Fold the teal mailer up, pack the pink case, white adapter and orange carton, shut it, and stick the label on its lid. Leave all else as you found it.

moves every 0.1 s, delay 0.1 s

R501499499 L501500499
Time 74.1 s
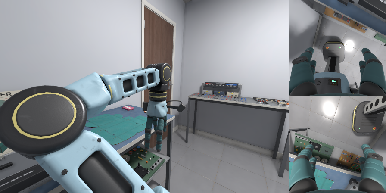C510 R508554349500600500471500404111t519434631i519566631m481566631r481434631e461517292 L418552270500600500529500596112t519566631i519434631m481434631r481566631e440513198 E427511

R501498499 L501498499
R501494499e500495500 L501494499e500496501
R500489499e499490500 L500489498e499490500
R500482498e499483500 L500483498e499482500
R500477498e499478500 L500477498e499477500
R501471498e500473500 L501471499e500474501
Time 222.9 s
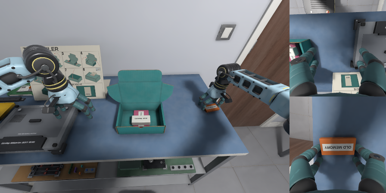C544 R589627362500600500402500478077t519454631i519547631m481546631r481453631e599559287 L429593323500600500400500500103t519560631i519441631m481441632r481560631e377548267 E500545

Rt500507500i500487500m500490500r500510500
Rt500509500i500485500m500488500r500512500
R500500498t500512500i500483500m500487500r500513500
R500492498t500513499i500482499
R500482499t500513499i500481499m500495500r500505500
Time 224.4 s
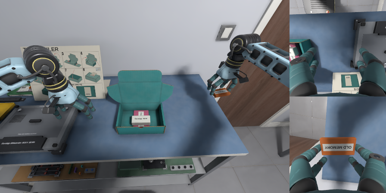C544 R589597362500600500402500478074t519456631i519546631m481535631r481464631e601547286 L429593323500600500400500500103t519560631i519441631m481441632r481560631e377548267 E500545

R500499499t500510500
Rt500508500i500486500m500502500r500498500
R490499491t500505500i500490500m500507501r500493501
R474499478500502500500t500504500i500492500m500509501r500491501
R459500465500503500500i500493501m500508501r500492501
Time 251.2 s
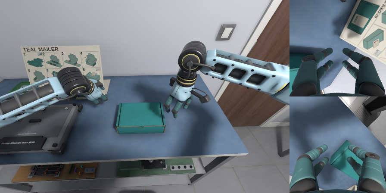C544 R530593327500600500426500433048t518468631i519533631m481533631r481468631e596545289 L442599358502579562457445572023t518519631i519480631m481480631r481520631e382563274 E500545

L453494520518514507500
L452493516518514507500
L450494512518514507500
L448493506518514507500
L447493503518514507500
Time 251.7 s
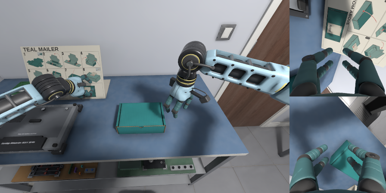C544 R530593328500600500426500433048t518468631i519533631m481533631r481468631e596545289 L423597367510562578477425562023t518519631i519480631m481480631r481520631e374561260 E500545

L447492503518513507500
L451492505517513507500
L459492507515511506500
L467493508513509505500
L472493508511507504500
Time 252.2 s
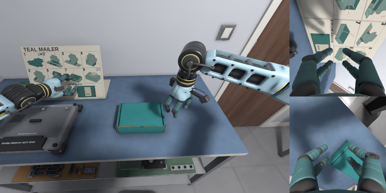C544 R530593328500600500426500433048t518468631i519533631m481533631r481468631e596545290 L403594370521543588496411545023t518519631i519480631m481480631r481520631e371557249 E500545

L473495508510507504500
L472494510510507504500
L471494511511507505500
L473493510511507504500
L480494506509505503500
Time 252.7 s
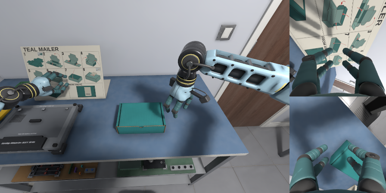C544 R530593328500600500426500433048t518468631i519533631m481533631r481468631e596545290 L391592374529532590505405532023t518519631i519480631m481480631r481520631e371559249 E500545

hold
L497497500
hold
hold
hold
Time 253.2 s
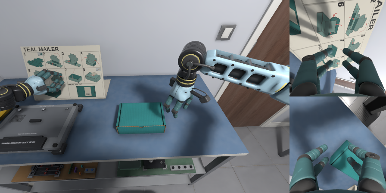C544 R530593328500600500426500433048t518468631i519533631m481533631r481468631e596545290 L385590376532526591509403525023t518519631i519480631m481480631r481520631e372562250 E500545

hold
hold
R502500499 L503499498
hold
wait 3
B498501502
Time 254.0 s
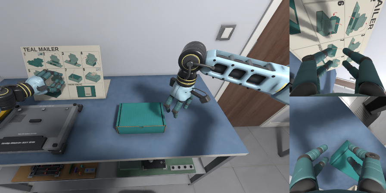C544 R530593328500600500426500433048t518468631i519533631m481533631r481468631e596545289 L386590376532526591509403525023t518519631i519480631m481480631r481520631e372562250 E500545

B492506506
B483514513
B473522521
B465529528
B458534533
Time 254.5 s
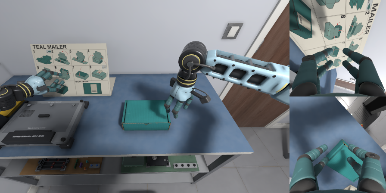C545 R529593327500600500426500433048t518468631i519533631m481533631r481468631e595545288 L385590375532526591509404525023t518519631i519480631m481480631r481520631e370562248 E500545

B453537536
B450539538
L502499499 B449539539
B450538539
B453536537
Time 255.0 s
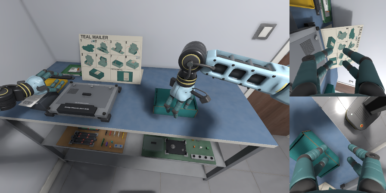C544 R530593327500600500426500433048t518468631i519533631m481533631r481468631e596545289 L386590376532526591509403525023t518519631i519480631m481480631r481520631e372562250 E500545

B459533532
B466527527
B474521520
B483514513
B493506506
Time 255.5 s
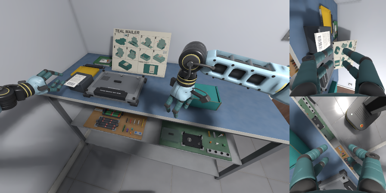C544 R531593328501600500426501433048t518468631i519533631m481533631r481468631e597545290 L387590377532526591508403524023t518519631i519480631m481480631r481520631e373562251 E500545

hold
hold
hold
hold
hold
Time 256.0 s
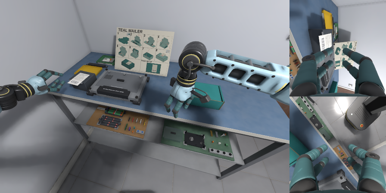C545 R530593328500600500426500433048t518468631i519533631m481533631r481468631e596545289 L386590376532526591509404525023t518519631i519480631m481480631r481520631e371562250 E500545

hold
hold
hold
hold
hold
